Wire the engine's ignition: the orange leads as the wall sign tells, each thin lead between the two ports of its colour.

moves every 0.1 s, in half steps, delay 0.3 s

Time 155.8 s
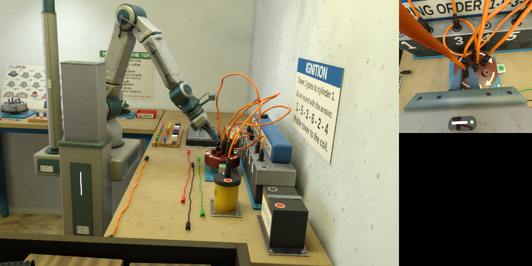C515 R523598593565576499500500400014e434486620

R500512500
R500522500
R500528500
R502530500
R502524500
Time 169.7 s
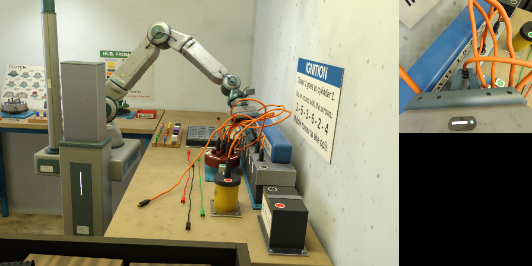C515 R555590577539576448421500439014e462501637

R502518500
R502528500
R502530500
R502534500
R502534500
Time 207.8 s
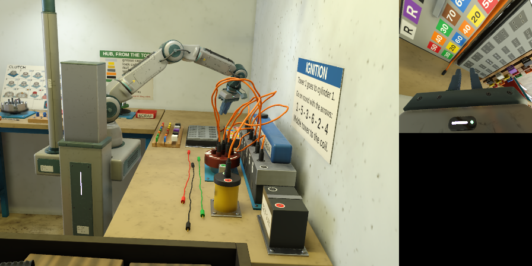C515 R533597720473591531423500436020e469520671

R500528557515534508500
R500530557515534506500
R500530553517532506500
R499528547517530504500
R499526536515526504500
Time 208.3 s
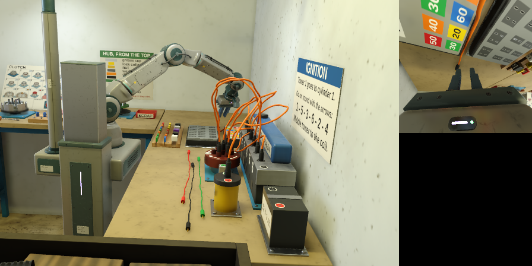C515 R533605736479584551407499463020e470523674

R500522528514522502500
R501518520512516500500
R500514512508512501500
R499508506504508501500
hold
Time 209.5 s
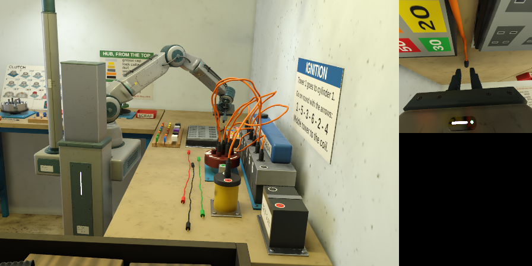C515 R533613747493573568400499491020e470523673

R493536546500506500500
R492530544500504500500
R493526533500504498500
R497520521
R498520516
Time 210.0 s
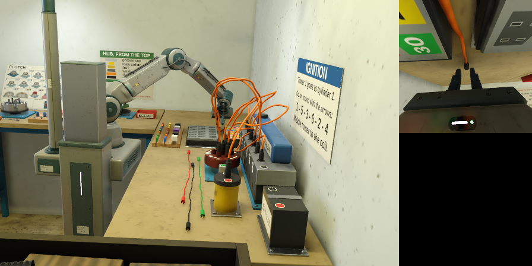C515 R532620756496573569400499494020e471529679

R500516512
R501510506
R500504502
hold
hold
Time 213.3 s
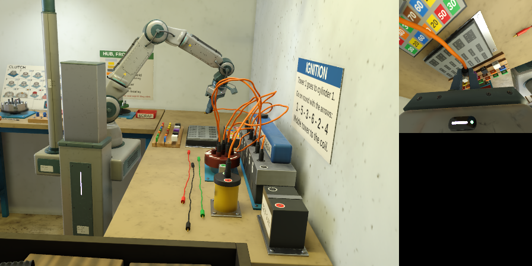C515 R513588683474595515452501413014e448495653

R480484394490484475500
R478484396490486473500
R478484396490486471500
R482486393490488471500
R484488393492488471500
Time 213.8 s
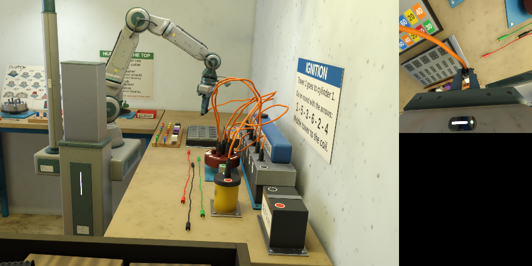C515 R507583654495600503467501406014e429485641

R486490395491488469500
R488492395491490467500
R492496396493490467500
R499500397495490464500
R506504404495490464500
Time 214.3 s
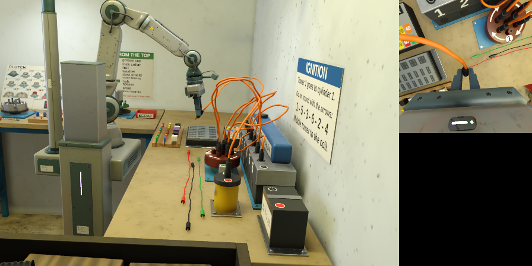C515 R503580626523597496479500402014e410481629

R509508426496492472500
R512512448497494480500
R514512459497496482500
R512512462497496482500
R511514468498496486500
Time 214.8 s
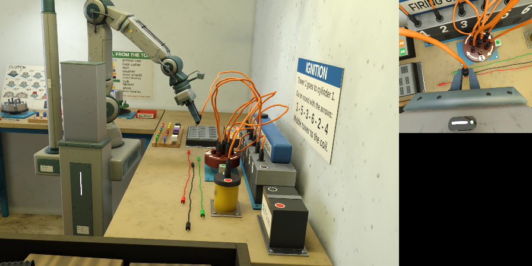C515 R503581601550586495487501401014e404481624

R517516475499496490500
R519516481499496490500e556502538
R519512481498496488500e559504540
R517514477498496488500
R519512481498496488500
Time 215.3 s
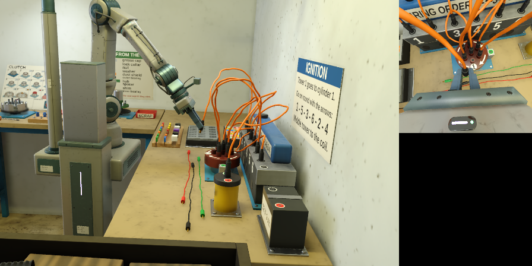C515 R506584593560580495491501400014e410481625

R526518484498496488500
R536528484500494486500
R540534486500492488500
R535528491499494490500
R520516497499496494500
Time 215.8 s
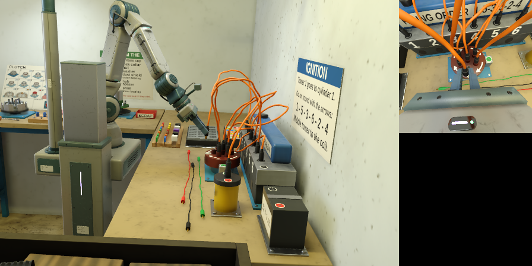C515 R513589588569573497495500400014e433485636

R506506501
hold
R500500500
hold
hold
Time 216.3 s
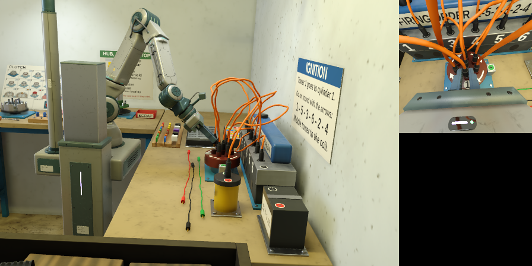C515 R519595587573568500499500400014e444490638

hold
hold
hold
hold
hold
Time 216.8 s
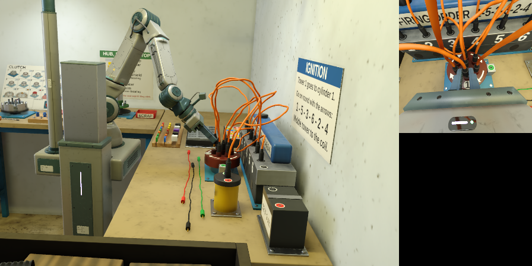C515 R519595587573569500499500400014e444490638

hold
hold
R500506498
R501510496
R502510498
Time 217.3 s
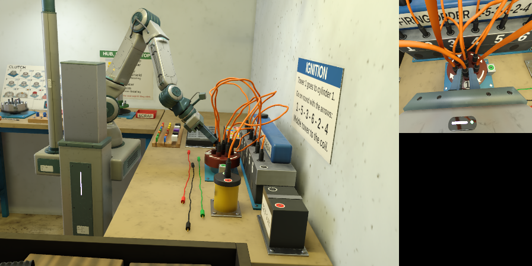C515 R519595587573569500499500400014e444490638

R500508500
R498510500
R500512500
R500512502
R502512500
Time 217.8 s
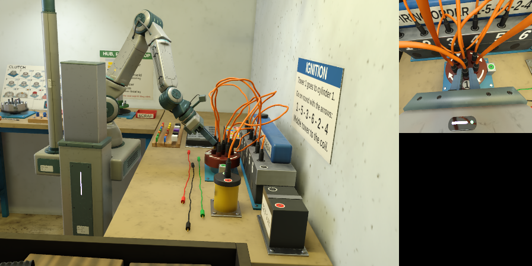C515 R519597586573569500499500400014e448492638

hold
R502508500
hold
hold
R500514500
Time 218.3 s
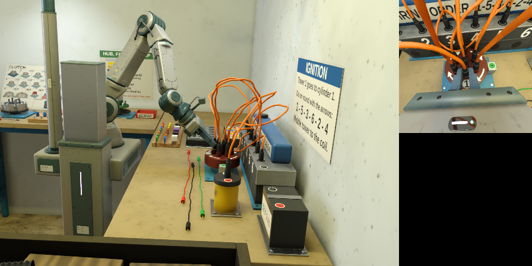C515 R519599586573568500499500400014e450493639

R500522500
R500528500
R502532500
R502526500
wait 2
R502512500
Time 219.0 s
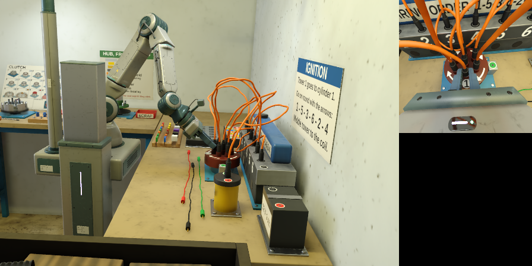C515 R519600586575566500500500400014e453495639

R502500500
R502498500
hold
R500498500
hold
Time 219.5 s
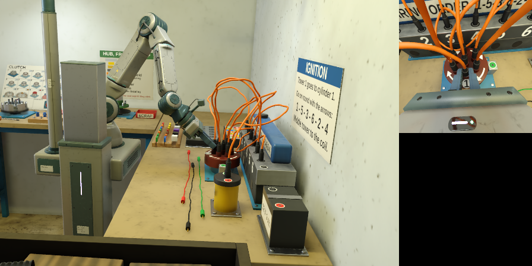C515 R519600586573568500499500400014e451494639

R500498500500500500510
R500498500500500500506
hold
hold
hold
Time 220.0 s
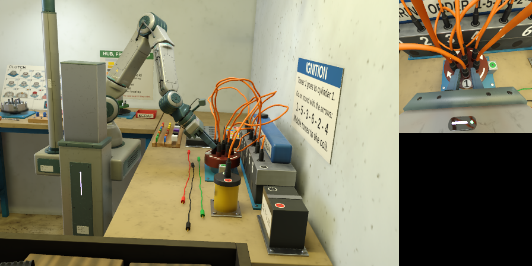C515 R519600586573569500500500400020e451494639

hold
R496496501
R490490500
R480482499
R472478500
R457476496501496506500
R446478490500490516500
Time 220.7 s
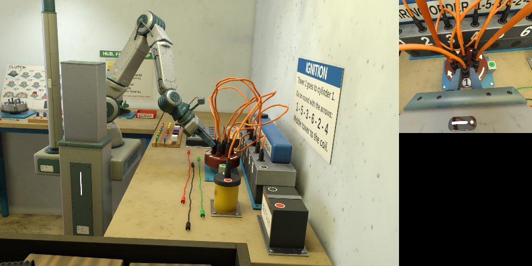C515 R518599586573569500499500400020e449493639

R443478470500488526500
R447480455499488533500
R459486443497490537500
R470490438496490539505
R480496436496488539500
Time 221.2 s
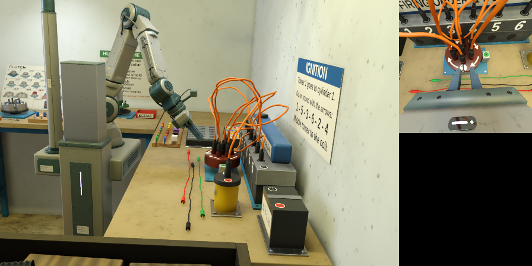C515 R504592580560580505507501400020e434486633

R484498436494486539500
R489502437493484535500
R493504440493480533500e580550484
R495508442493478531500e574550479
R496508444492476529500e563548476
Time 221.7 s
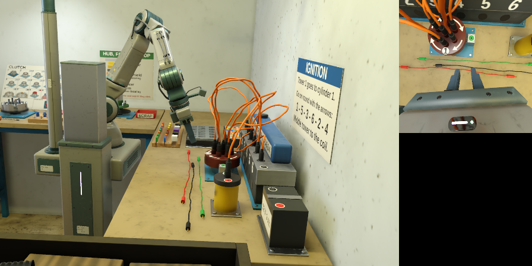C515 R498590564529596506519500402025e452494633

R496508448490474528500
R499510450490474526500
R499512454489472522500
R497514454489470520500
R498512458487468520500
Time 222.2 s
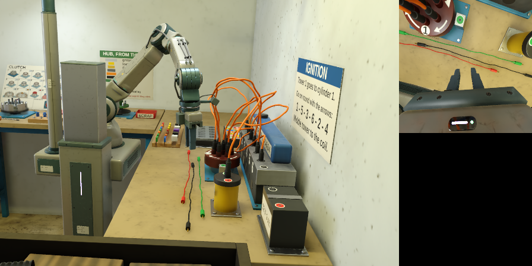C515 R497593549501600501540501408025e468506627

R500514462487468518500
R500514462486468516500
R500514462484468517500
R501514464484468515500e521524507
R501514467484466513500
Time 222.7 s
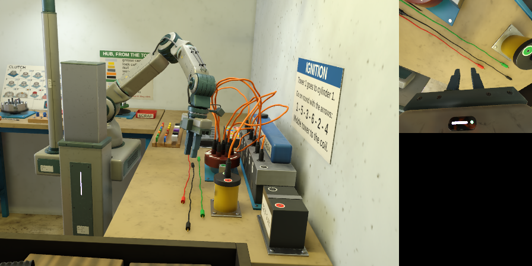C515 R497596538485598488565501424025e475513623

R501516467484466513500
R501516467483466511500
R501516469485466508500
R501516469485466508500
R501516469483466507500
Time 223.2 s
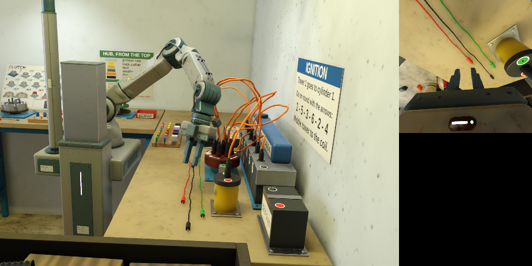C515 R497600528479592468585501447025e479518625

R502516473483466507500
R502514473482464505500
R504516473482464503500
R504518475484466502500
R505516477484466500500
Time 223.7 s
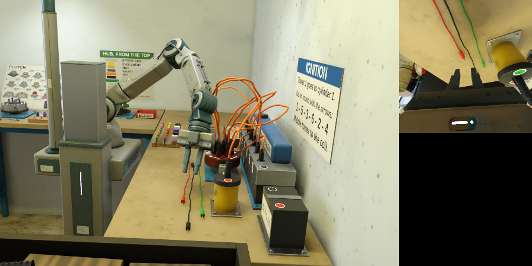C515 R498604521486586451596501474025e479518626

R502516475484464498500
R502518475484464498500
R505518477484464498500
R507516481486464498500
R506514483487466496500e465480443
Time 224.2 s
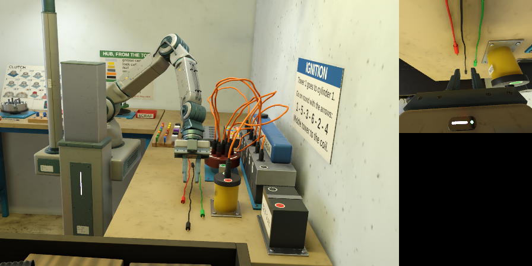C515 R499610514506576435600500509025e473512619

R506514485487468494500
R508514489489470496500
R505512491491476497500
R503508493495482497500
R504506497497488496500
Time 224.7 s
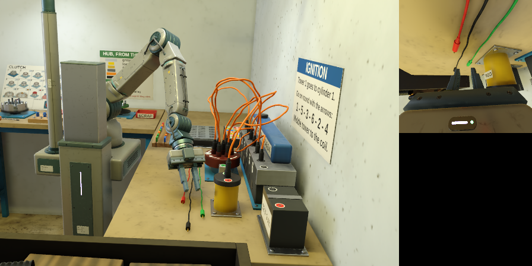C515 R501614509528567432592501539025e466508606

R502502498498494498500
hold
R500500500
hold
hold
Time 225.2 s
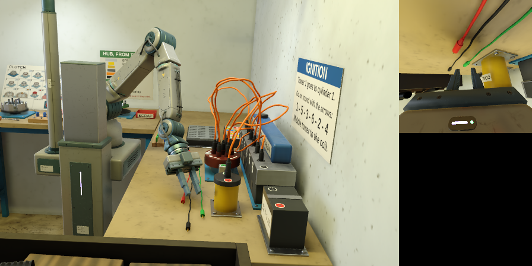C515 R501615508536565433588500548025e463508601

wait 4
R506506489
R515514476500498500500
R520524461
R525526454
R524524460
R518518469
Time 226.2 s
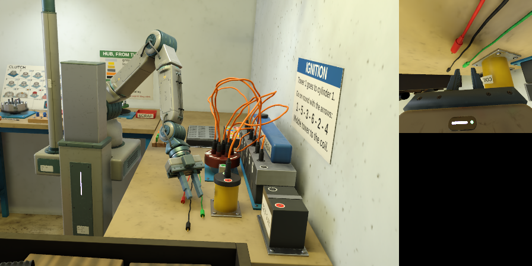C515 R504618504537565433588500548025e465512597

R513516480
R508518485
R505516491
R503510495
R502504498
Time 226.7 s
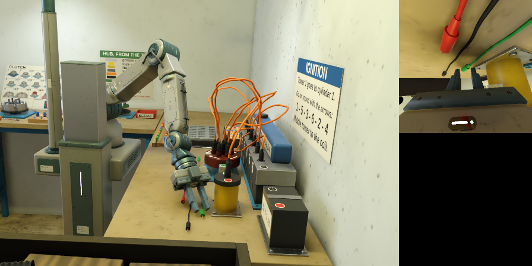C515 R509624496537565433588500548025e468519590

hold
R502504498500500500475
hold
hold
hold
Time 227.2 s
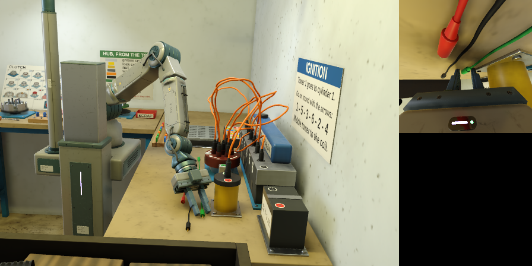C515 R509625495537565433587500548012e469520590

hold
hold
R490488500502504502500
R480468501507512503500
R470444502511520504500
R466432505513526506500
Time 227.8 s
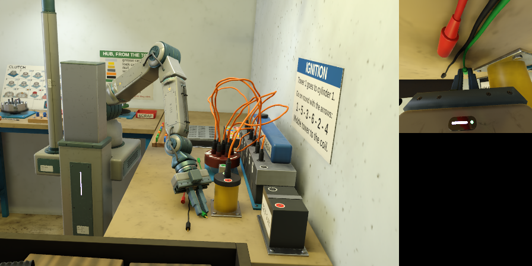C515 R509625495537565433588500548011e468519590

R471432506515530506500
R477440508517534506500
R483450509517534506500e505490532
R491456509517534504500
R496462511519534503500
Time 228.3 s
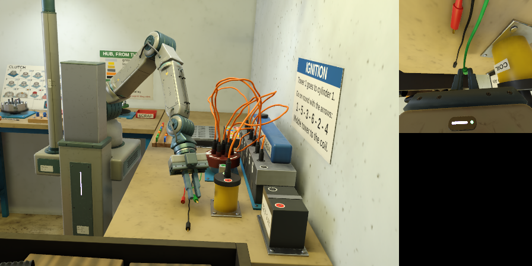C515 R501609496519573435596500528011e463509598

R497466509518534501500
R499472508518534501500
R503476510518534499500
R506478511520534497500
R506482511520532497500
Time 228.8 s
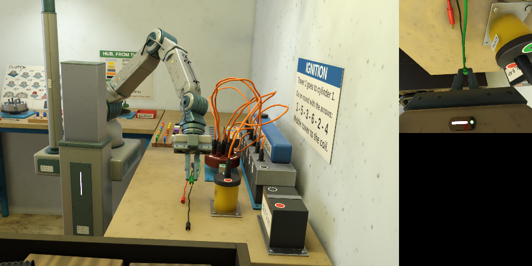C515 R499599499498584445600500497011e465510601

R506486511518532495500
R508488511517532493500
R507490509519532493500
R509494509519532493500
R509498509517532491500
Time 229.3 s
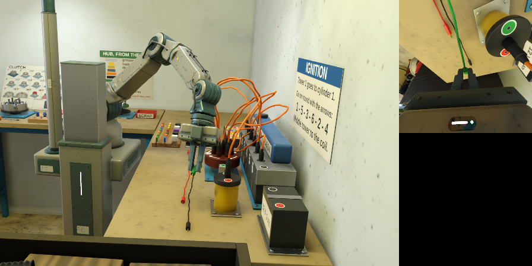C515 R501594502487592463594500467011e467514596

R509500509517532489500
R509500509516532487500
R509502509516532487500
R512502510514532486500
R512502510514534486500
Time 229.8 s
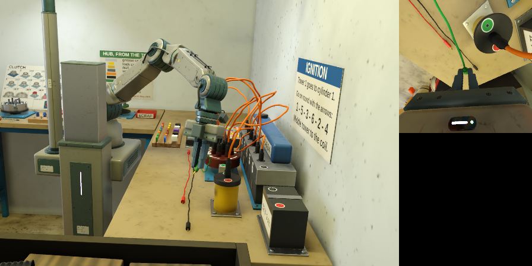C515 R503593504487598483580501440011e467520588

R512498510514534484500
R512498510512532484500
R514494512510532484500
R514494512508534485500
R514492512508534485500
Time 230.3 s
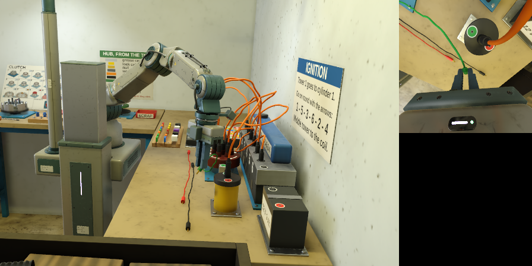C515 R506593506495600497561501421011e466521584

R514492514508532483500
R516490514506532483500
R514488514506534483500
R516488514504534483500
R514488512502534484500e496476527
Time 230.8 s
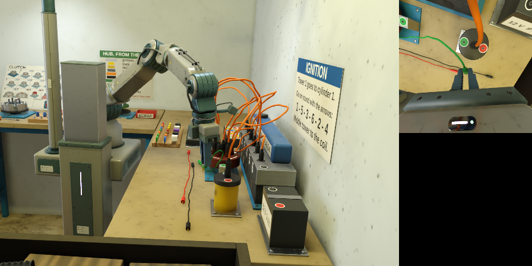C515 R510591510513599505531500405011e462517585

R516490512502534484500
R516490512500534484500
R516492512499534482500
R516492512497534482500
R516494510498534484500
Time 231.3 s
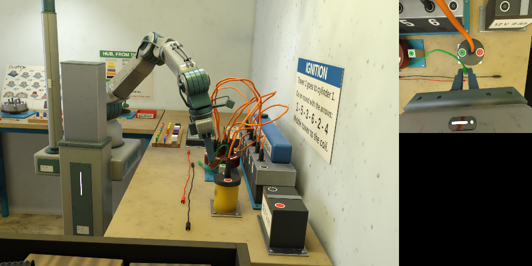C515 R515588513529596501500501400011e461511592

R516494510496534484500
R517496508494532485500
R517498506494532485500
R517504504494534485500
R517506504492534485500
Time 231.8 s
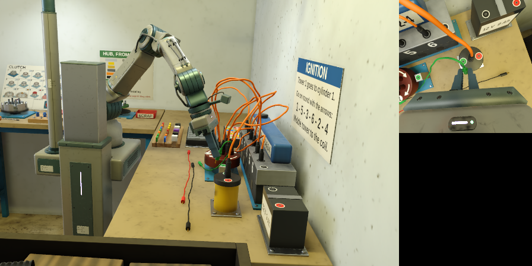C515 R519586516540591488471500404011e459505598

R516508502490532485500
R514514500490530487500
R512518496492526489500
R510516497493522491500
R508514497493516495500
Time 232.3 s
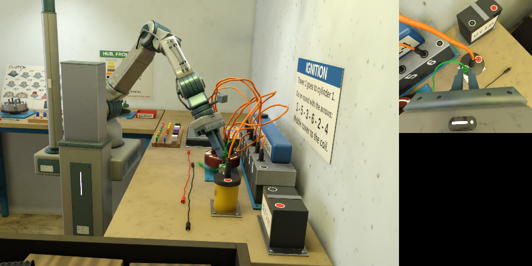C515 R523588517546582467441500419011e459502608

R504512497495512497500
R502508498
hold
hold
hold
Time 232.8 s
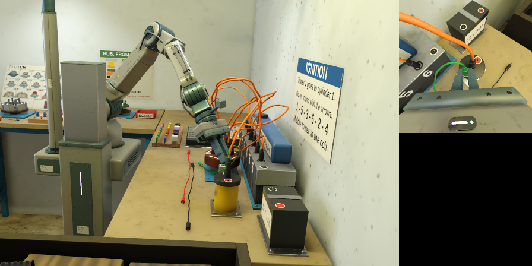C515 R525592516545577455429500430011e462503610

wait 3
R502504500
R502508500
R502508500
R500506502
R500508502
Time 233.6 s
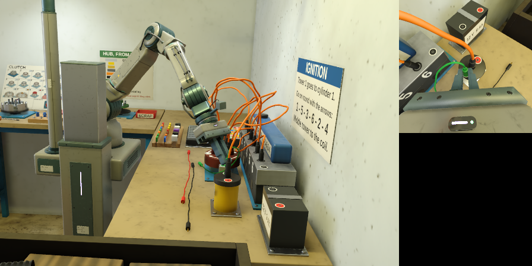C515 R526593516545577455429500430011e462504609

R500512500
R498512498
R498512500500500500500
R498510502
hold
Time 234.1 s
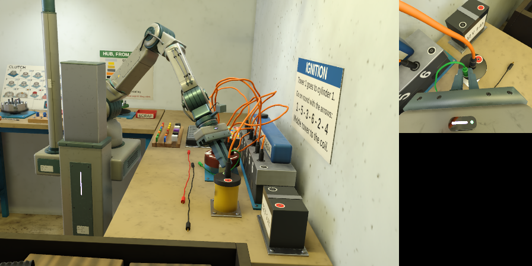C515 R526595516545577454429500430011e462504608

hold
hold
R498514502
R498522502
R498526502
R498530502
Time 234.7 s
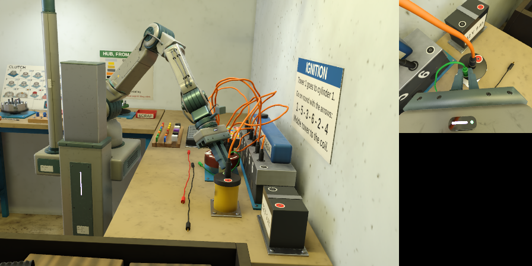C515 R526596516545576454429500430011e461504607

R500528502
hold
hold
R500510502
R500498502
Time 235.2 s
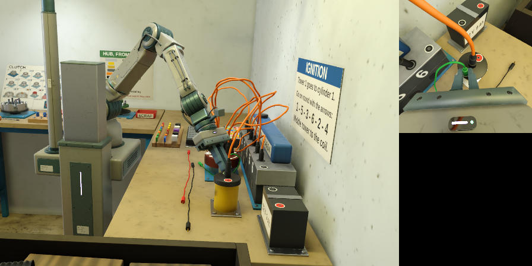C515 R526597516546575453429500430011e460504606

R500496502
hold
hold
R500496502500500500510
R500496502500500500506
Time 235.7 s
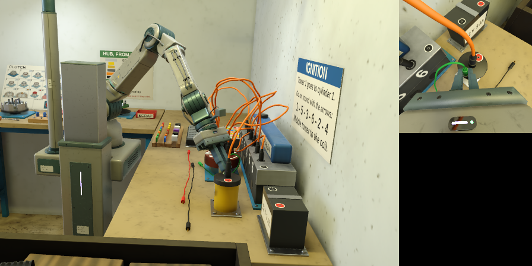C515 R526597516544577455429500430011e462505607

hold
hold
hold
hold
R496496503
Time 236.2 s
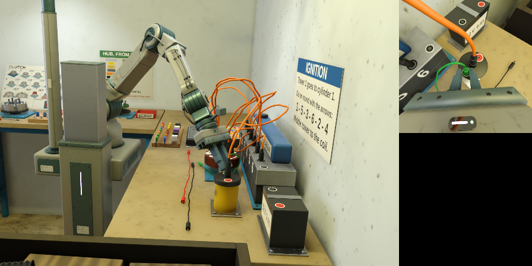C515 R526597516545577455429500430017e462505608

R493488507
R488480512
R483474519
R472472530502496502500
R462474540505490505500
R453478550509480509500
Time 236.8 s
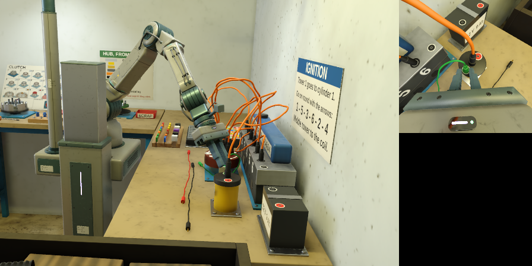C515 R524594518545577455429500430017e460503609

R453480552512472514500
R464486544513468516500
R477492534513466518500
R483498525513466520500
R487498520511468521500
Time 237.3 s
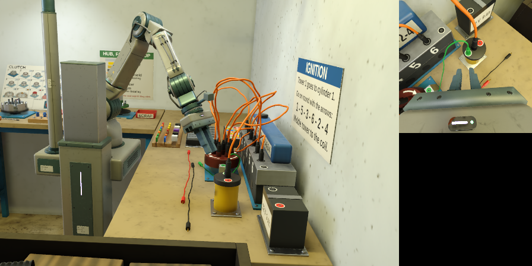C515 R513587530544584470444500417017e448493615

R491500518509468519500e517512493
R492502517507468519500
R492502517505468521500
R491500518505468521500
R489498520505468521500
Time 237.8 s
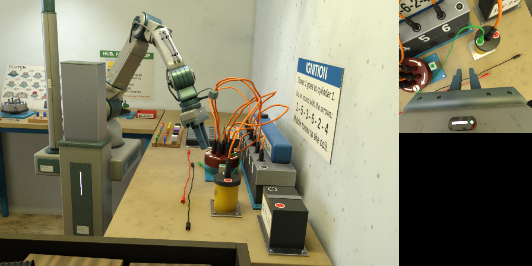C515 R509587536534593490471500404017e451495613

R489498522503468522500
R486498526501468522500
R482498529499468520500
R482496529498474516500
R484494527500482512500
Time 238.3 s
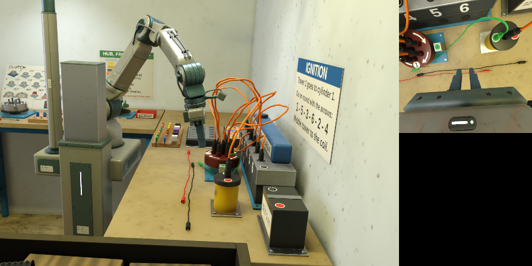C515 R506587542516599501501501400017e454497612

R490496516499490506500
R495500505500496502500
hold
hold
hold
